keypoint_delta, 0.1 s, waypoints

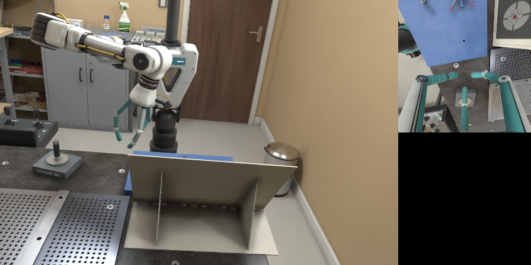R -176 537 956, -27 96 -5, -57 -20 -80, 39, tips 0 -26 200, 22 13 199, -23 13 200. Base. Camera 680, 5 45 89, 99 -11 0

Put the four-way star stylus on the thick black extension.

R602504491514499510549515501t500500500i500500500m500500500 B500500500
